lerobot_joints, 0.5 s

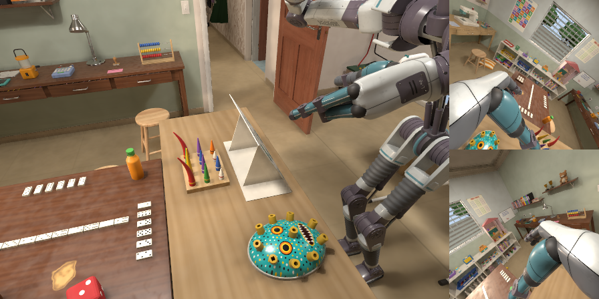R joints 85 68 -34 133 -137 94 -57, 643 -329 1446, 77 37 -52, 49 -87 10, 119, tips 21 -13 152, 30 130 154, 6 130 155. L joints 36 56 12 130 68 -75 93, 612 318 1320, 39 -80 -45, -85 -50 16, 84, tips 21 14 152, 22 -125 154, 8 -55 93. Torso joints 525. Base. Camera 861 732 1541, -12 -79 -60, -98 18 -4
{"right_j1.pos": 85.4, "right_j2.pos": 68.0, "right_j3.pos": -34.4, "right_j4.pos": 133.3, "right_j5.pos": -136.8, "right_j6.pos": 93.7, "right_j7.pos": -56.7, "right_grip.pos": 100, "right_thumb_x.pos": 21.3, "right_thumb_y.pos": -13.5, "right_thumb_z.pos": 151.9, "right_index_x.pos": 29.9, "right_index_y.pos": 129.6, "right_index_z.pos": 153.6, "right_middle_x.pos": 5.8, "right_middle_y.pos": 130.2, "right_middle_z.pos": 154.5, "left_j1.pos": 36.2, "left_j2.pos": 56.4, "left_j3.pos": 12.5, "left_j4.pos": 130.1, "left_j5.pos": 67.6, "left_j6.pos": -75.0, "left_j7.pos": 93.0, "left_grip.pos": 70, "left_thumb_x.pos": 21.4, "left_thumb_y.pos": 13.8, "left_thumb_z.pos": 151.8, "left_index_x.pos": 21.9, "left_index_y.pos": -125.5, "left_index_z.pos": 154.1, "left_middle_x.pos": 8.2, "left_middle_y.pos": -54.8, "left_middle_z.pos": 93.1, "t1.pos": 524.8, "forward.pos": 0.0, "left.pos": 0.0, "turn_left.pos": 0.0}

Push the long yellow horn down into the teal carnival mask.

{"right_j1.pos": 85.5, "right_j2.pos": 67.8, "right_j3.pos": -34.4, "right_j4.pos": 133.2, "right_j5.pos": -136.9, "right_j6.pos": 93.8, "right_j7.pos": -56.8, "right_grip.pos": 100, "right_thumb_x.pos": 21.3, "right_thumb_y.pos": -13.4, "right_thumb_z.pos": 152.0, "right_index_x.pos": 30.0, "right_index_y.pos": 129.5, "right_index_z.pos": 153.6, "right_middle_x.pos": 5.7, "right_middle_y.pos": 130.2, "right_middle_z.pos": 154.5, "left_j1.pos": 36.2, "left_j2.pos": 56.4, "left_j3.pos": 12.5, "left_j4.pos": 130.0, "left_j5.pos": 67.7, "left_j6.pos": -74.9, "left_j7.pos": 92.9, "left_grip.pos": 70, "left_thumb_x.pos": 21.3, "left_thumb_y.pos": 13.5, "left_thumb_z.pos": 151.9, "left_index_x.pos": 21.7, "left_index_y.pos": -129.5, "left_index_z.pos": 152.5, "left_middle_x.pos": 8.1, "left_middle_y.pos": -54.8, "left_middle_z.pos": 92.9, "t1.pos": 524.7, "forward.pos": 53.6, "left.pos": 38.4, "turn_left.pos": 0.0}
